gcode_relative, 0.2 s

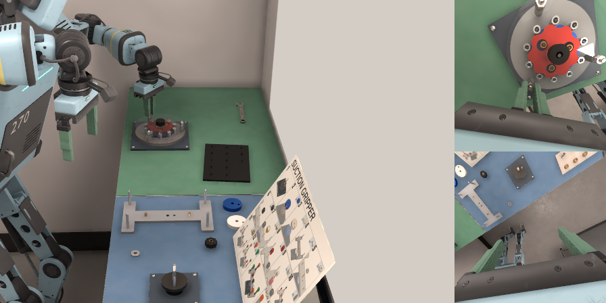R 435 -345 390, 0 0 -100, 0 -100 0, 110. L 300 457 65, 0 0 -100, -32 -95 0, 12. Base. Camera 987 -1413 1047, -18 85 -50, 97 23 4

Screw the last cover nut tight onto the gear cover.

T2 G91 G1 X-0.3 Y-0.4 Z0.0 A0.0 B0.1 C-25.1 S0.3
